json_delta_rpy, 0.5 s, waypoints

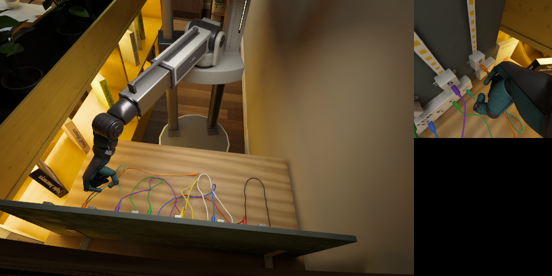R 712 -402 193, 43 32 -84, 24 -94 -24, 8, tips 17 29 104, 18 67 105, 6 36 87, -9 32 78, -18 32 70. Base. Camera 1011 -161 899, -57 15 -81, 12 99 9

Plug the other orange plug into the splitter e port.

{"arm": {"position": {"x": -56.4, "y": 128.2, "z": 9.2}, "rotation": {"roll": -6.1, "pitch": -0.8, "yaw": 34.9}, "thumb": {"thumb_x": 0.0, "thumb_y": -0.1, "thumb_z": 0.0}, "index": {"index_x": -0.2, "index_y": -0.3, "index_z": -0.1}, "middle": {"middle_x": -0.1, "middle_y": 0.2, "middle_z": 0.3}, "ring": {"ring_x": 0.0, "ring_y": -0.1, "ring_z": -0.6}, "little": {"little_x": 0.3, "little_y": 0.0, "little_z": 0.9}}, "base": {"forward": 0.1, "left": 0.0, "turn_left": 0.0}}
